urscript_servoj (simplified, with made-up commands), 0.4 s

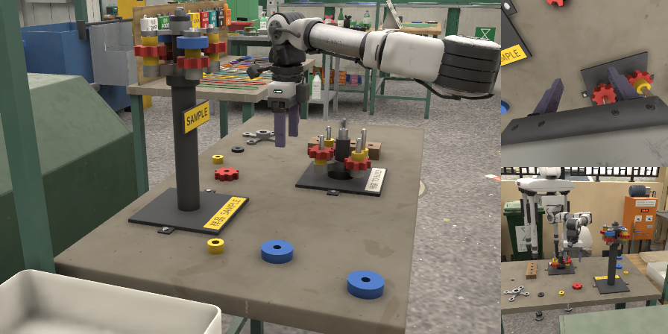R joints -26 97 86 71 84 97 156, 849 -107 958, -2 0 -100, -36 -93 0, 76. Torso joints 614. Base. Camera 903 983 1265, 2 -94 -33, -100 -2 0
servoj([-0.4498, 1.6944, 1.5038, 1.2363, 1.4667, 1.6877, 2.7174])
rq_move(79)
set_torso([0.614])
set_base([0.000, 0.000, 0.0000])

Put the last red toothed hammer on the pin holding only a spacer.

servoj([-0.3992, 1.6295, 1.5551, 1.1416, 1.5210, 1.6162, 2.7789])
set_base([0.000, 0.000, -0.0001])
